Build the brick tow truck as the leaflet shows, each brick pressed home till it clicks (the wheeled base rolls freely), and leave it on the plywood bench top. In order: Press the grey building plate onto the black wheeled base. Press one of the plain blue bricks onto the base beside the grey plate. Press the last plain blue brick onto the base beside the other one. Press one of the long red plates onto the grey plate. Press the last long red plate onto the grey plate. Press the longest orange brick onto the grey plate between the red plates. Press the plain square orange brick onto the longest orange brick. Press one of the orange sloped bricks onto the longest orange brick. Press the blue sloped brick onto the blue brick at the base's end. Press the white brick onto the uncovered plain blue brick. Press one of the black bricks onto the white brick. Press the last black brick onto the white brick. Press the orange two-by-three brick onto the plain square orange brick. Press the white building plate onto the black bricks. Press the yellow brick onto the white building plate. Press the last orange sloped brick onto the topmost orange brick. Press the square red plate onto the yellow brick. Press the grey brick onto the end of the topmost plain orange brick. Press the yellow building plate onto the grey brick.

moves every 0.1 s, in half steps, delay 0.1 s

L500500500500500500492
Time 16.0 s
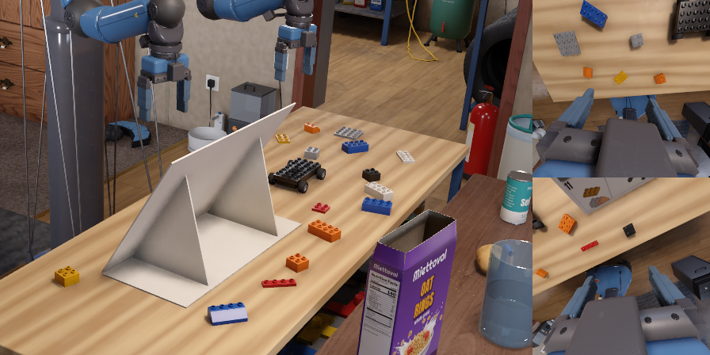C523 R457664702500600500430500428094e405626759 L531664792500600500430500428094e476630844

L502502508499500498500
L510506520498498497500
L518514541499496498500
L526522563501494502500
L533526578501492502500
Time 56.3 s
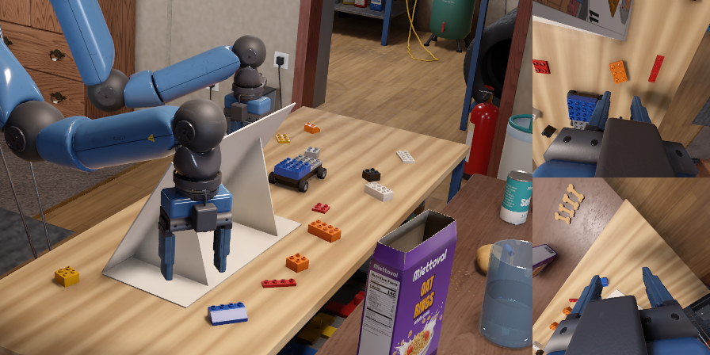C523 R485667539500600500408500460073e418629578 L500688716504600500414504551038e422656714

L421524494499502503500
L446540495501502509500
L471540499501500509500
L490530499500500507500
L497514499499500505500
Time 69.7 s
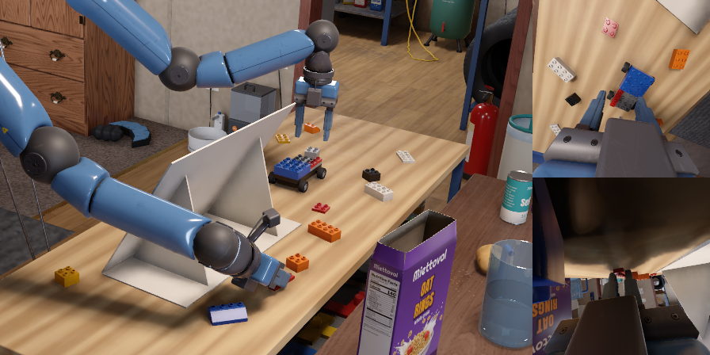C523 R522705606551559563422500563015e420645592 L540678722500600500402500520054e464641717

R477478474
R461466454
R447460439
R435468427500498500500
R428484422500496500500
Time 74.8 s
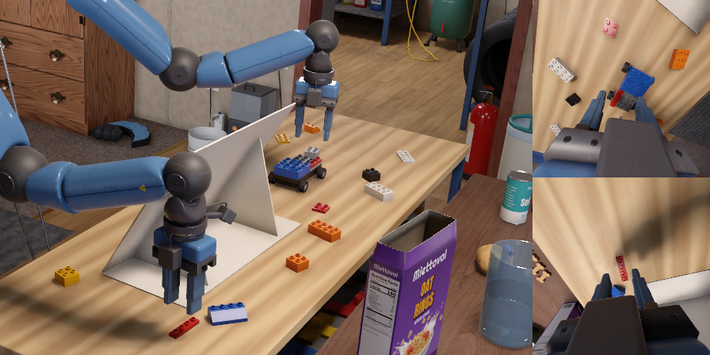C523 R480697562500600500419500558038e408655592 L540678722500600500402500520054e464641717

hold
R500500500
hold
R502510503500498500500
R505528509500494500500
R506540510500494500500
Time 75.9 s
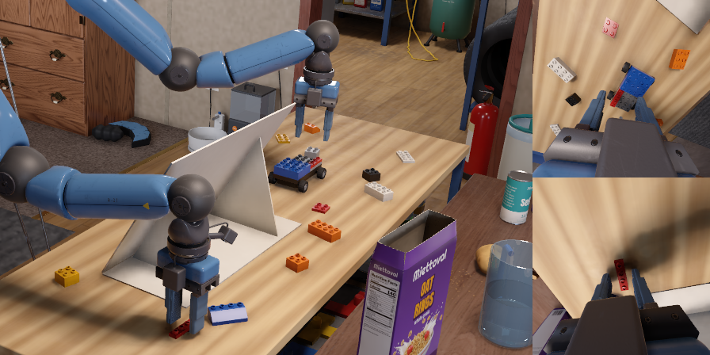C523 R481707564500600500416500555038e408655593 L540678722500600500402500520054e464641717

hold
hold
hold
hold
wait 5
R499482498 L512498500500492500532
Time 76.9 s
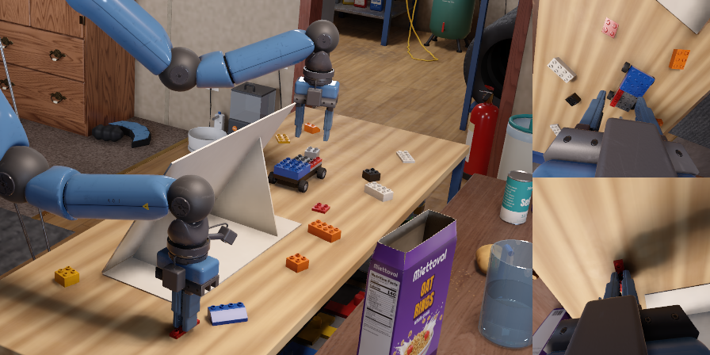C523 R481707564500600500416500555009e407655593 L540678722500600500402500520054e464641717

R500460500 L529498501500480500500
R511434503 L550498502500466500500
R523414507 L566500505500454500500
R541406510500498500500 L568500504500454500500
R555412514 L560500503502460499500
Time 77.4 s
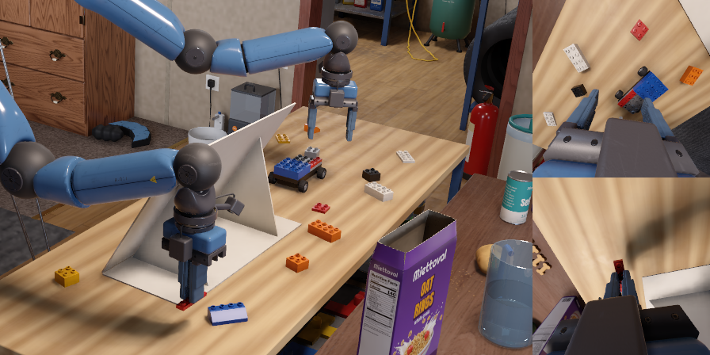C523 R485691564500600500416500555009e411653592 L552678722499600500400499491084e472631718

R565416519 L543498502502472499500
R570422523500498500500 L524496502499484498500
R569430538 L510498501499492498500
R567440553502498499500
R560456573502496499500 L501498502
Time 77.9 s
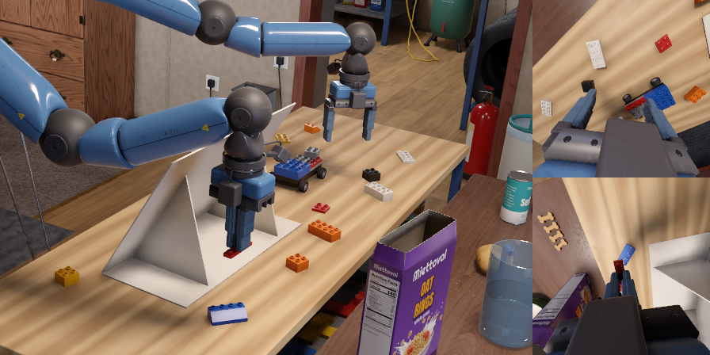C523 R503670572500600500415500553009e428637592 L560678723500600500404500473086e481614718

R554470586
R548484595499498498500
R543492598499498498500
R541496599500496500500
R539496596
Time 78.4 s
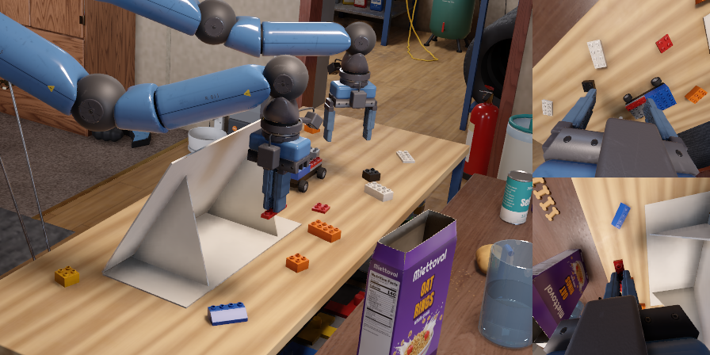C523 R517664597500600499414500551009e439624603 L561678723500600500404500473086e481614718

R532510581
R524524560
R512530532501498497500
R504526511
R500516500
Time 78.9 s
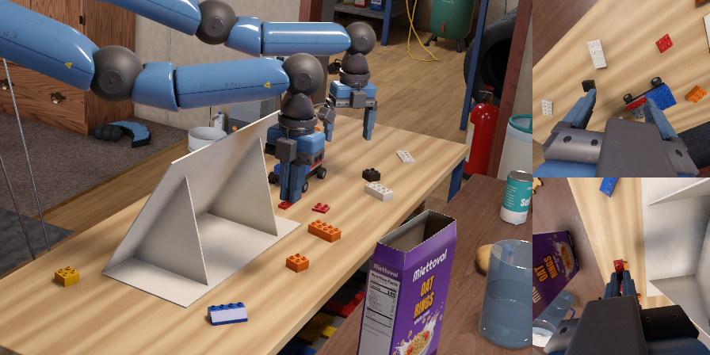C523 R524669613500600500413500549009e444614613 L561678723500600500404500473086e481614718

hold
hold
hold
hold
B501505499
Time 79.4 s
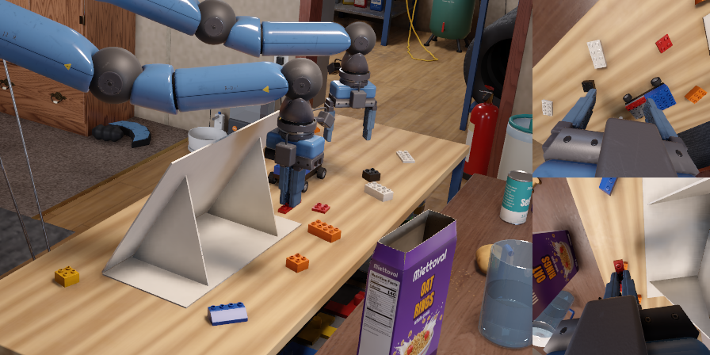C523 R524670613500600500413500549009e444615613 L560678723500600500404500473086e481614718

B502514496
B504525493
B506535491
B508543490
B509550489
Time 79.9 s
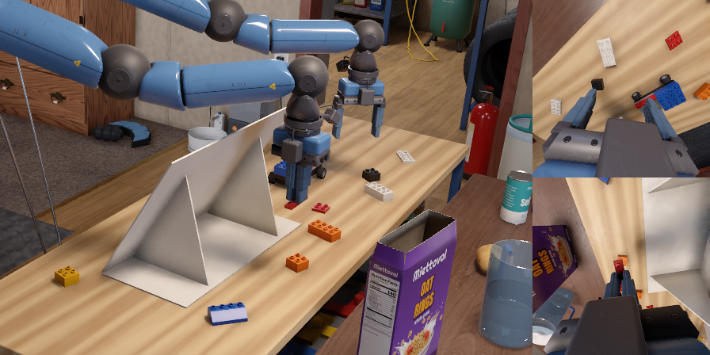C523 R528670619501600500414500551009e447615619 L567677728500600500403500475086e486614724

B510555487
B510559485
B511562484
B511563484
B511562484
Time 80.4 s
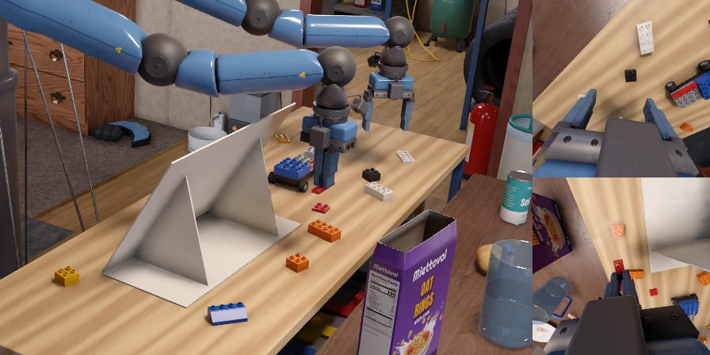C523 R542670639500600500417500556009e461615642 L587678745500600500402500480086e505614745

B511559485
B510555487
B509550488
B508543489
B506535491
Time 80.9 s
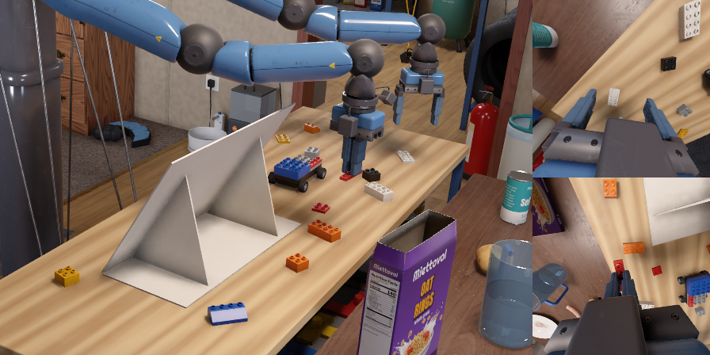C523 R557670657500600500420500560009e476615664 L608678761500600500401500485086e526614764

B504526494
B502516496
R495498496
hold
hold
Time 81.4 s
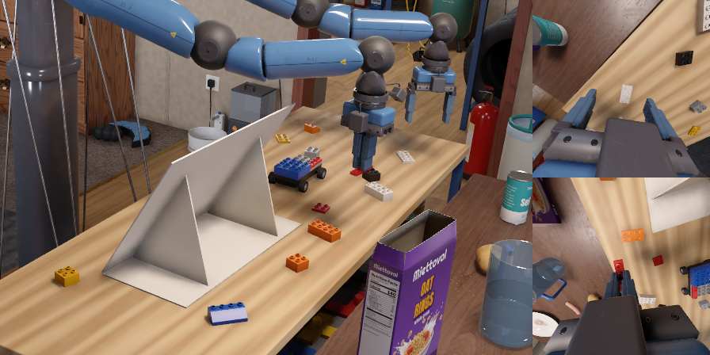C523 R562670662500600499421500562009e482615673 L614678765500600499401500487086e534614772

hold
hold
hold
hold
hold
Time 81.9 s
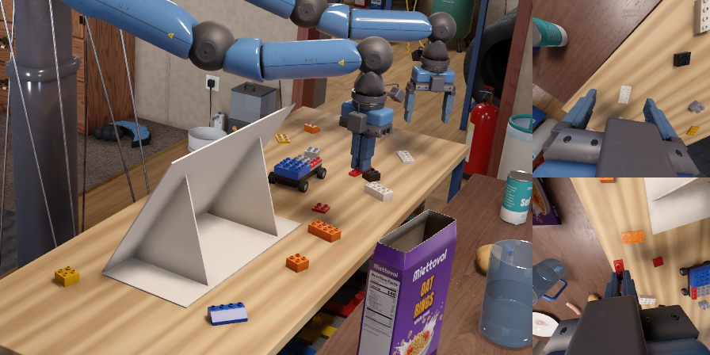C523 R561670661500600500421500562009e482615672 L614678765500600500401500487086e534614771

hold
hold
R493502516
R486508539500498500500
R477514567500496500500
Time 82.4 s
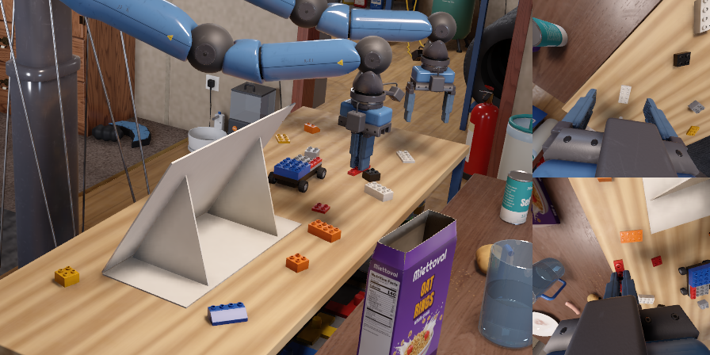C523 R560671664501600500421501561009e481616673 L613678764500600500401500487086e534614771

R469518589500494500500
R462520600500494500500
R460520601500494500500
R460522601501494502500
R461522603501494502500
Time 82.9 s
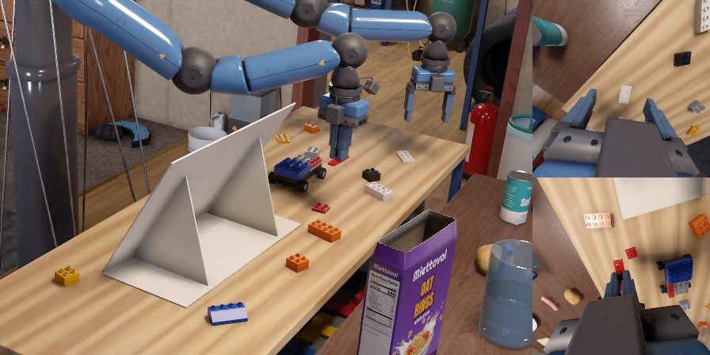C523 R551676689501600500418501557009e473632685 L613678765500600500401500487086e534614772

R463522602500494500500
R463522602500494500500
R463520602501494502500
R463520602501494502500
R465520593500494500500
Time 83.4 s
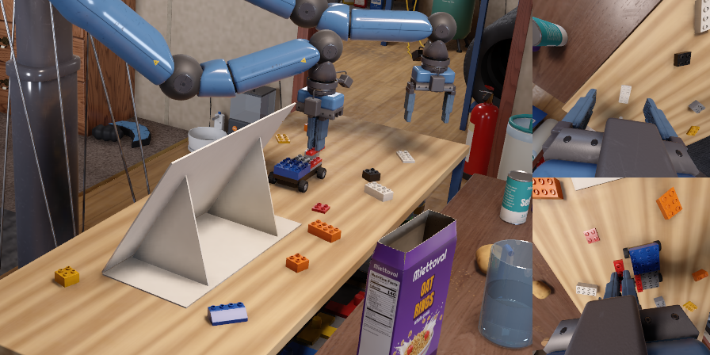C523 R541682717500600500415500552009e466640698 L613678765500600500401500487086e534614771

R469518584
R475514571502496499500
R478516557
R484522540501498502500
R489528525
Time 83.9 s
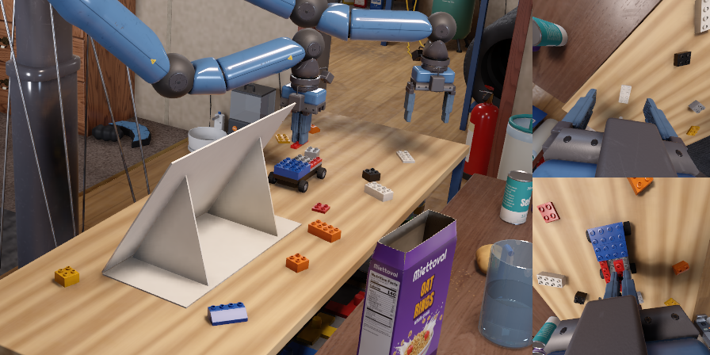C523 R534687737500600500413501549009e460642708 L613678765500600500401500487086e534614771

R496524512500498500500
R499518503
R500508500
hold
hold
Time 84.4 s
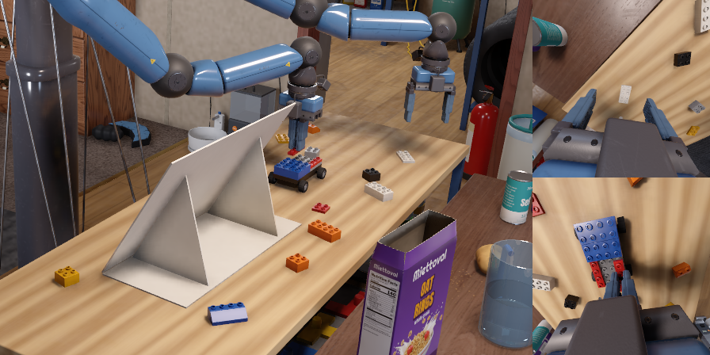C523 R533692739500600500412500548009e460643709 L613678765500600500401500487086e534614771

hold
hold
hold
hold
hold
R501498502
hold
R500500500
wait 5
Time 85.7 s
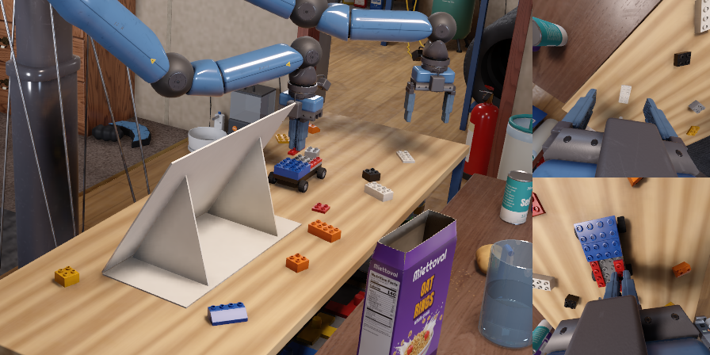C523 R533692739500600500412500548009e460643709 L613678765500600500401500487086e534614771

R500508500
R499514498
R498516497
R498514497
R498510497
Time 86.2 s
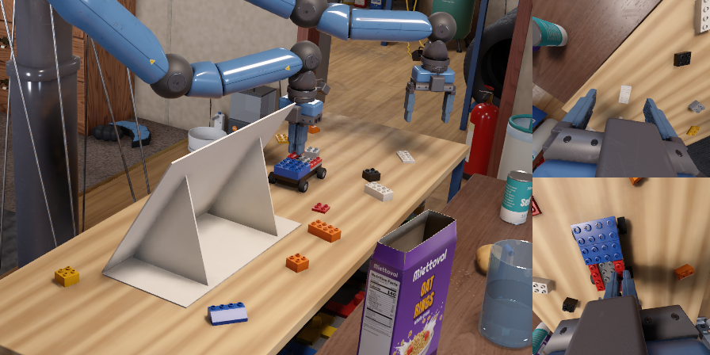C523 R533695739500600500412500548009e459643709 L613678765500600500401500487086e534614771

R499506498
R500504500
R502504499
R500510500
R499520498
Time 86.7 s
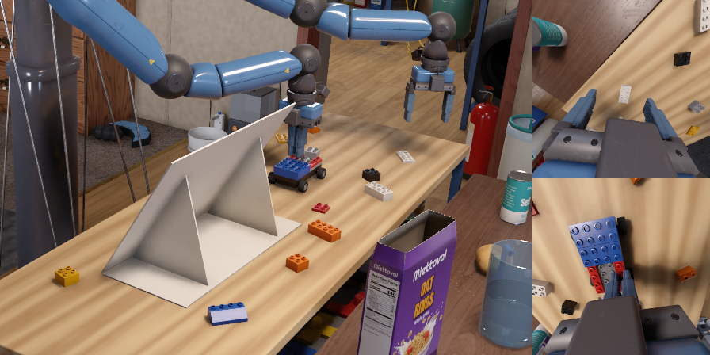C523 R533696738500600500412500548009e459643709 L613678765500600500401500487086e534614771

R496526498501500502500
R495530496499500503500
R495530496
hold
R496518498
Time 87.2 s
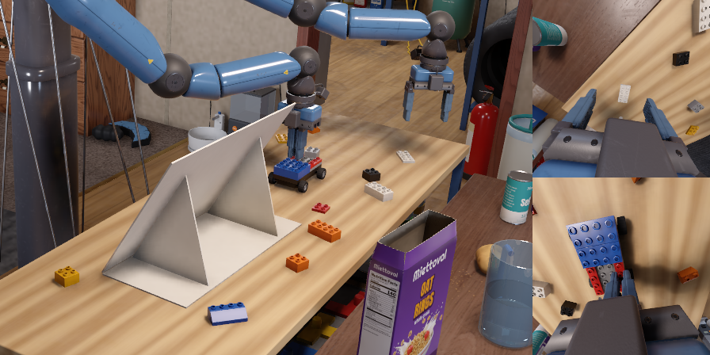C523 R533697738501600500412501548009e459643709 L613677765500600500401500487086e534614771

R499508498501500502500
R500504500
hold
hold
hold
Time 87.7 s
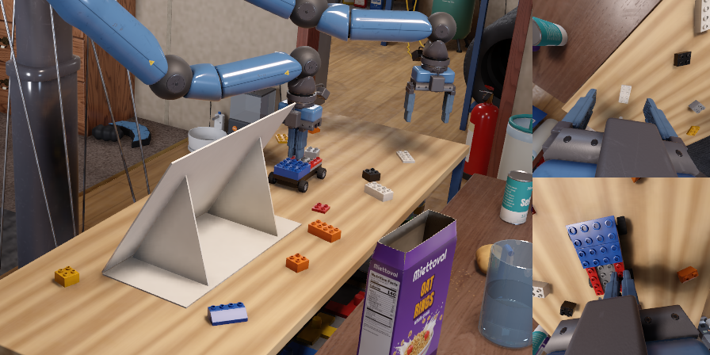C523 R533697738500600500412500548009e459644708 L613678765500600500401500487086e534614772

hold
hold
R500502500
R500498500500500500510
R500498500499500498507
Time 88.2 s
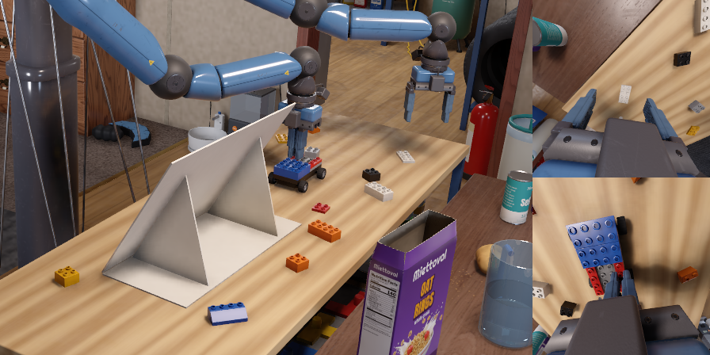C523 R533697738500600500412500548009e459644708 L613678765500600500401500487086e534614771

hold
R498498501500500500500
hold
hold
R501498497 L499500498500498500500
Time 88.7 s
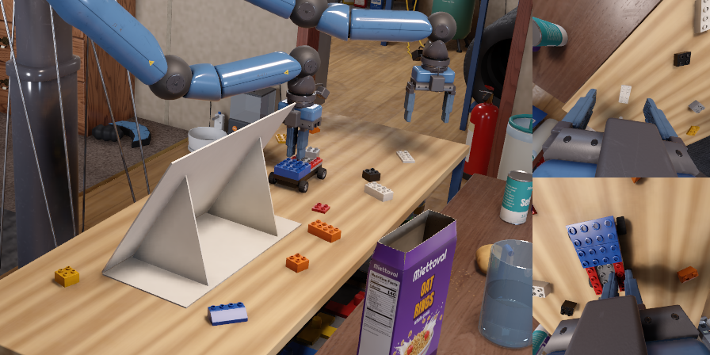C523 R533697738500600500412500548016e459644708 L613678765500600500401500487086e534614771

R500486493 L490502487500492500500
R503472482 L480504470498482501500
R510468450500502500500 L465508446498468504500
R514470419500502500540 L454510427496456505500
R517470401500502500540 L447512415497448507500
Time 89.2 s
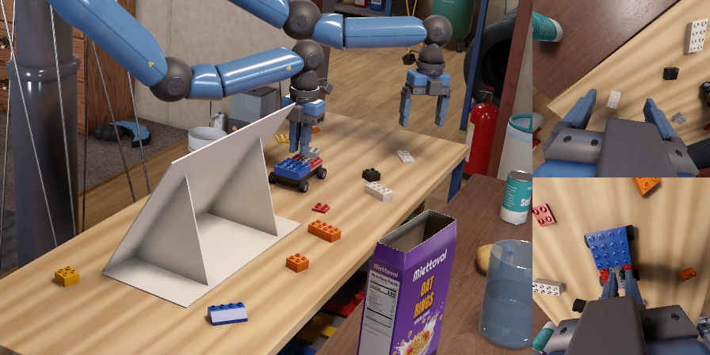C523 R535692731500600500413500549016e459644706 L608679756498600498405498469086e531621769

R519468395500502500540 L443512413497446507500
R520468397500502500540 L442514411497446507500
R519468400498502501540 L443514413498444508500
R519468400498502501533 L444512415498444508500
R518468398 L444512415496446509500
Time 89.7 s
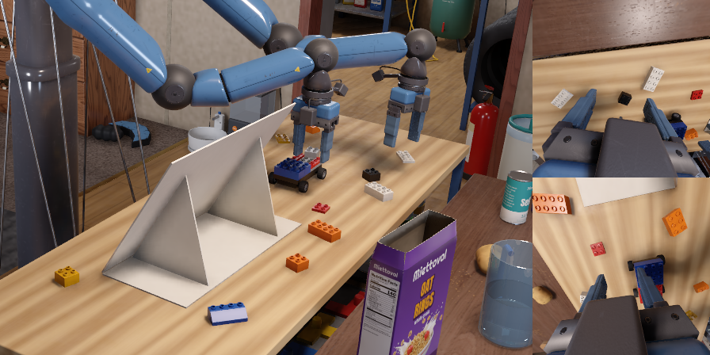C523 R540683703500600500414500551057e462644694 L593683732494600494433492426086e521634759

R518468398500502500500 L445512412497446511500
R518468398 L445512412499446510500
R518470398 L443514413502444511500
R518468398500502500500 L443512413500444512500
R516466399 L445510412500446512500
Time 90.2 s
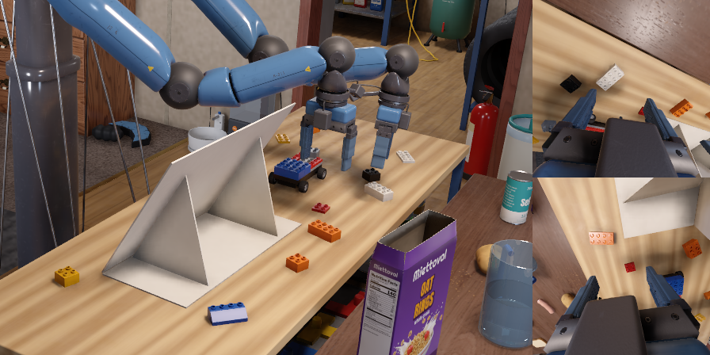C523 R545674674500600500414500552085e468639681 L577686708490599489480487403086e513639750

R514466398497502499500 L443512413500446512500
R509464399497502499500 L443512413500446512500
R505464399500504500500 L444512415503446512500
R500462400 L445512412504446514500
R496460400500502500500 L445512412501446513500
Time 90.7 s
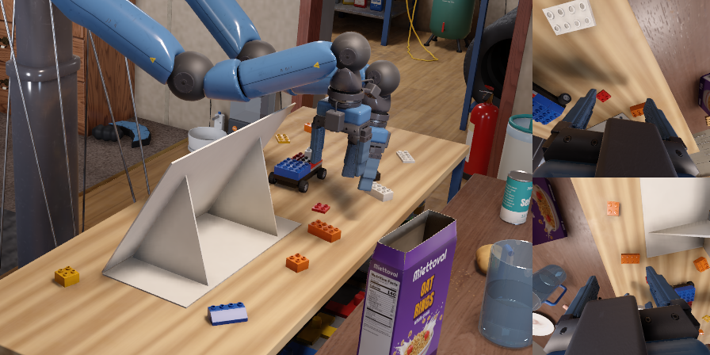C523 R548665646500600500416500554085e473629666 L562690684485598485532490406086e506640740

R493460399499502498500 L444512415502446515500
R491460400499504498500 L446512418504448514500
R490460401 L456516431503458510500
R490458401498502501500 L465524449502470508500
R485458402498502501500 L478526471500484504500
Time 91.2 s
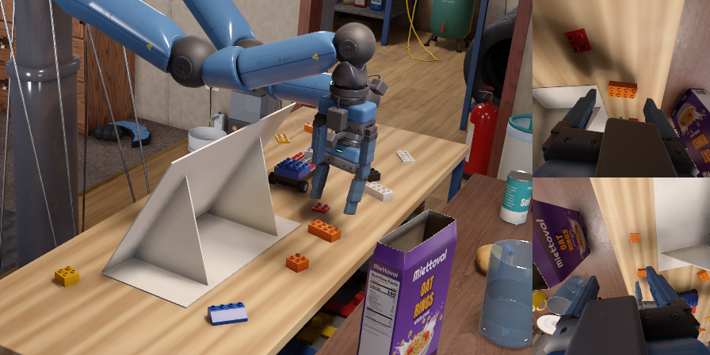C523 R546654618500600500417500556085e475618651 L548694662482596481570499429086e501637730

R480458405500502500500 L490522487
R470456408 L498514497
R459452413499502498500
R445452421
R439454429
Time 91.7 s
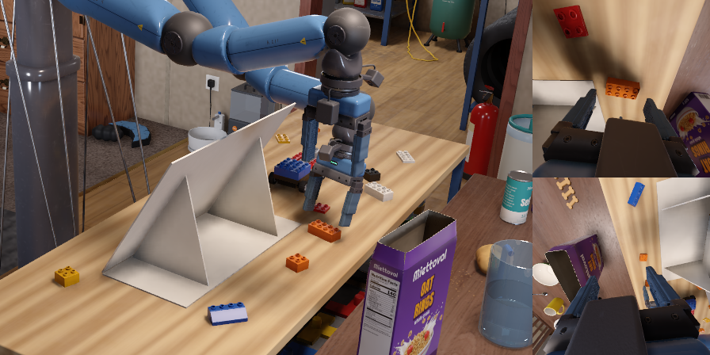C523 R538642593501600500418500557085e473603637 L546698659482596480573500432086e500636728

R442472442
R451492453
R470512474
R489520490
R500516500
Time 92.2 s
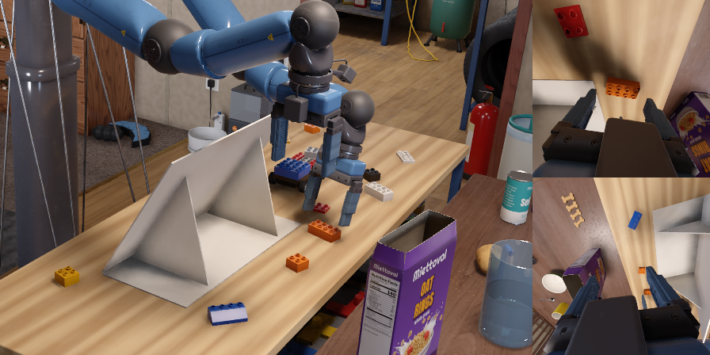C523 R525639580501600500418501557085e466605628 L546698659482596480573500432086e500636728

hold
hold
hold
L495516496
L492534491
